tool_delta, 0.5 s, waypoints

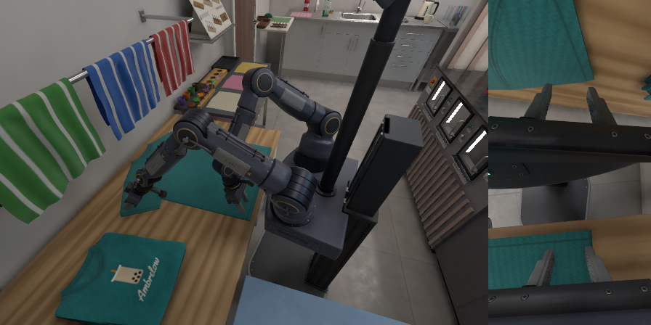R 1 778 554, 32 94 -9, -28 1 -96, 44. L -476 775 567, -60 80 7, -11 0 -99, 50. Base. Camera 1650, 0 69 72, 100 0 0

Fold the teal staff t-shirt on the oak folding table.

R500504507499501500500 L499497510499498500500 B500500500
